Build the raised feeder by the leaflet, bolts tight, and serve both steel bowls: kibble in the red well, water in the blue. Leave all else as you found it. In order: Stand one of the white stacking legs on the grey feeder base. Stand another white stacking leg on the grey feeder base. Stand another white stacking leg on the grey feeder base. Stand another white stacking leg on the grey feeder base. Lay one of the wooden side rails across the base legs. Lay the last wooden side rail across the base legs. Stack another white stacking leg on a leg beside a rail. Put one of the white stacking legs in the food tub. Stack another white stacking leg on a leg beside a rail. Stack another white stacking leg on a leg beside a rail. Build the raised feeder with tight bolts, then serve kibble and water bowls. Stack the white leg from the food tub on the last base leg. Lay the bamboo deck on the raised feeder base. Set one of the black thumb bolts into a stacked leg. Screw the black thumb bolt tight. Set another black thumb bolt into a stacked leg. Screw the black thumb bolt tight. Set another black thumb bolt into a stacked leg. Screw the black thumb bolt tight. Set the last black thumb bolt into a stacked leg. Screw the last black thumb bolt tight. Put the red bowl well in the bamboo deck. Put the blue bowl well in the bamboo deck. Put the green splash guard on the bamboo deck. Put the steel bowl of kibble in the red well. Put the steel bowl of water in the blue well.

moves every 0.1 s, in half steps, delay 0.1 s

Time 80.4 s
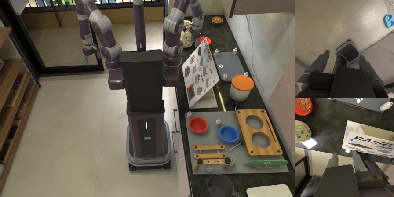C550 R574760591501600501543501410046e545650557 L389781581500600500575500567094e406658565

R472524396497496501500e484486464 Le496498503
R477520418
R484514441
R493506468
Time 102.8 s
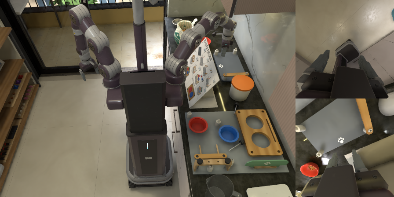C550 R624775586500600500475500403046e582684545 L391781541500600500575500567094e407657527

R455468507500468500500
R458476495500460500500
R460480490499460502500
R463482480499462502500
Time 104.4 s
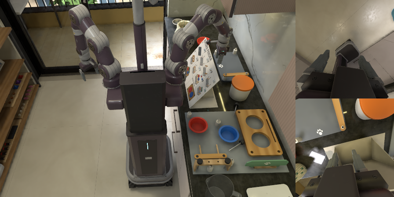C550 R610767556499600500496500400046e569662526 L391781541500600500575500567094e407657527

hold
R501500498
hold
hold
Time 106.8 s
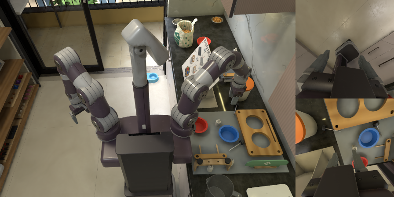C550 R613767465499600500496500400046e572663439 L394781450500600500575500567094e410657439

B430500500
B433500501
B437500501
B441500500
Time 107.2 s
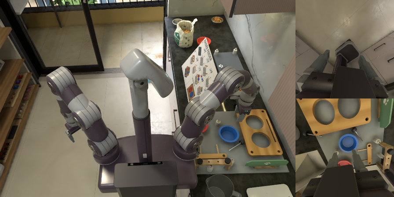C550 R614767435499600500496500400046e572663409 L395781420500600500574500567094e411657410

B446500500
B451500500
B458500500
B464500500
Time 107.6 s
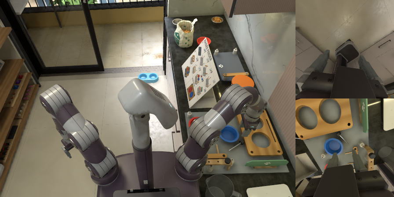C550 R615767413499600500496500400046e573662386 L395781398500600500574500567094e411657386

B471500500
B478500500
B485500500
hold
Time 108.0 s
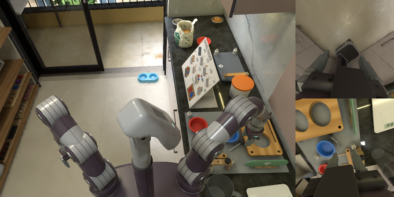C550 R615767401499600500496500400046e574662373 L396781386500600500574500567094e412657373

hold
hold
hold
hold
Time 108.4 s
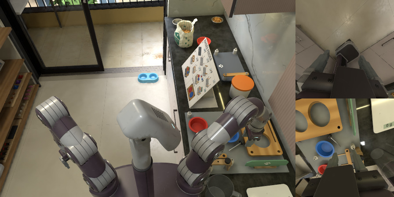C550 R615767401499600500496500400046e574662371 L396781386500600500574500567094e412657372

hold
R487508496
R471520500
R451534501
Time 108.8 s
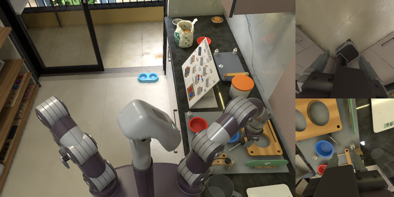C550 R613769401499600500496500400046e573663371 L396781386500600500574500567094e412657372

R435546502
R425554499
R420556500
R420556500502498501500
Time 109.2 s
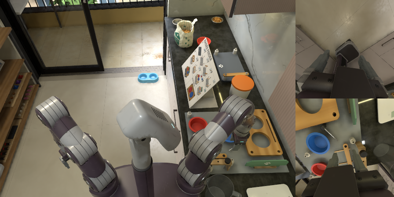C550 R600779401500600500496500400046e570664374 L396781386500600500574500567094e412657372

R422556500502496501500
R425554499502494501500
R431550500502494501500
R449538500502496501500
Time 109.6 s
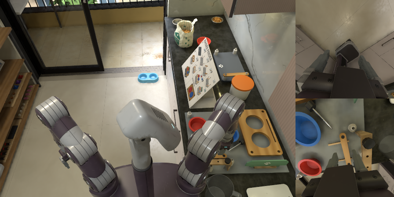C550 R584791401500600500499500400046e567668380 L396781386500600500574500567094e412657372

R467522500500496500500
R483510498
hold
R501500498502500501500
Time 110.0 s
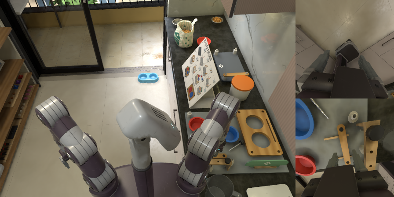C550 R577795401500600500501500400046e565671384 L396781386500600500574500567094e412657372

hold
hold
R498516499
R499536497
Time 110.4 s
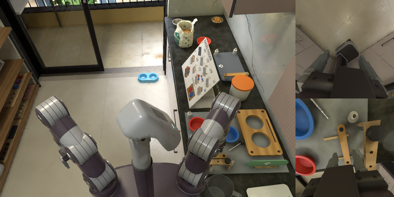C550 R578796401500600500501500400046e565671384 L396781386500600500574500567094e412657372

R499552497
R500556500
R498550499500502500500
R499540497
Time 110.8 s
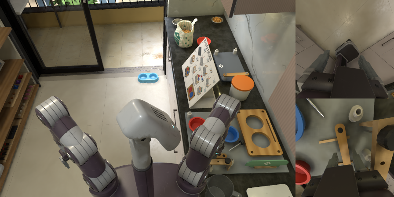C550 R577807401500600500501500400046e569680389 L396781386500600500574500567094e412657372

R499522497
hold
hold
R499498497502500501460
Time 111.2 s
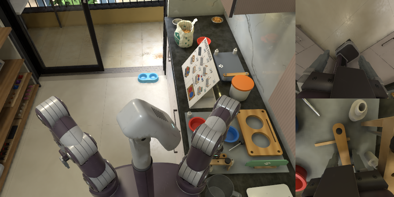C550 R577811401500600500500500400046e571685391 L396781386500600500574500567094e412657372

R499498497502500501460
R501498498500500500472
R500498500500500500500
hold
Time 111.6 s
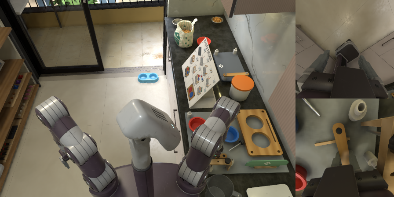C550 R577811400500600500500500400027e570685390 L396781386500600500574500567094e412657372

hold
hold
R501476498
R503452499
